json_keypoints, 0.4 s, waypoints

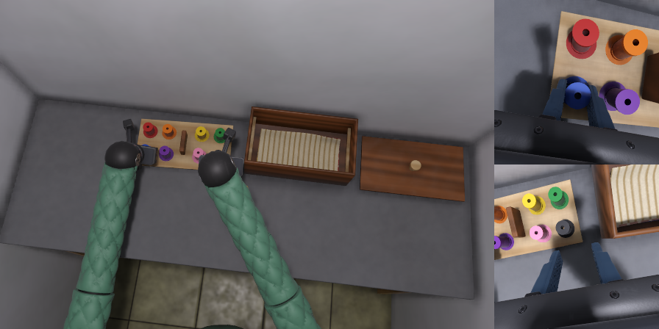R 732 -51 138, 37 -3 -93, -8 -100 0, 44. L 811 195 26, 42 -7 -91, -17 -99 0, 29. Camera 363 -103 1288, 30 -1 -95, -2 -100 1
{"right": {"points": [687.1, -46.8, 249.1, 734.5, -19.2, 137.8, 729.3, -82.5, 137.9]}, "left": {"points": [761.4, 203.2, 135.1, 807.3, 170.6, 26.3, 815.4, 218.8, 26.3]}}

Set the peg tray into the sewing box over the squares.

{"right": {"points": [685.7, -46.5, 248.5, 734.3, -15.5, 137.5, 728.5, -85.8, 137.8]}, "left": {"points": [761.5, 202.9, 135.3, 806.3, 163.9, 26.5, 816.6, 225.0, 26.5]}}
